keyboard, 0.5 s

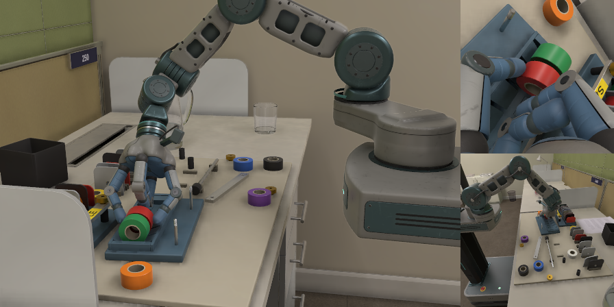R -173 415 987, -7 73 -68, -100 0 10, 47, tips 0 -32 157, -18 0 123, 0 34 158, 22 0 94. Base. Camera 480, 0 29 96, 100 1 0

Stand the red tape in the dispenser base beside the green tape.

> f3 z20 thumb 0 -18 1 middle 0 17 2
